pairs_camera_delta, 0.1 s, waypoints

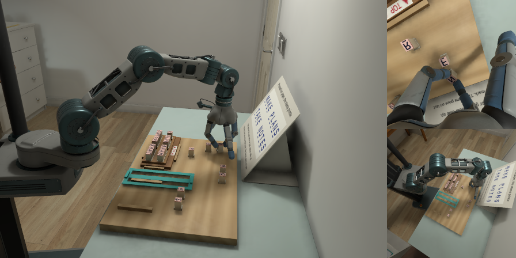R 102 54 1213, -4 90 43, 97 -7 23, 16, tips 0 -17 158, 122 0 140, 0 18 158, -122 0 140. Base. Camera 635, 3 -90 -43

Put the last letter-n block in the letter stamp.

position x=-1 y=-22 z=-11 rotation rx=+0.2 ry=+0.2 rz=-0.1 grip=-15 thumb thumb_x=+0 thumb_y=+1 thumb_z=+0 index index_x=-3 index_y=+0 index_z=+2 middle middle_x=+0 middle_y=-3 middle_z=-2 ring ring_x=+3 ring_y=+0 ring_z=+3 | base forward=+0 left=+0 turn_left=+0.0
